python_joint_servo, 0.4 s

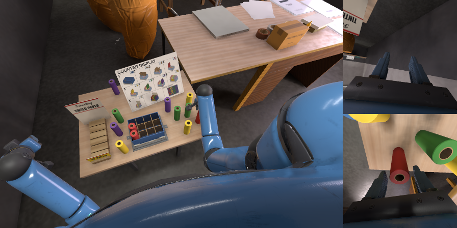R joints 16 8 97 -8 -100 59, 477 -361 979, 4 -16 -99, 97 24 0, 62. L joints 32 -3 133 0 -78 0, 475 458 1189, 68 41 -60, -52 86 0, 47. Torso joints 845. Base. Camera 94 -23 1755, 48 -17 -86, -34 -94 0
right.servo_j([0.278, 0.139, 1.689, -0.141, -1.743, 1.021])
right.gripper.move(0.062)
left.servo_j([0.555, -0.046, 2.328, 0.008, -1.357, -0.008])
left.gripper.move(0.047)
torso.move(0.845)
base.move(0.000, 0.000, 0.000)

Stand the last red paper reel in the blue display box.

right.servo_j([0.280, 0.142, 1.687, -0.139, -1.745, 1.020])
right.gripper.move(0.022)
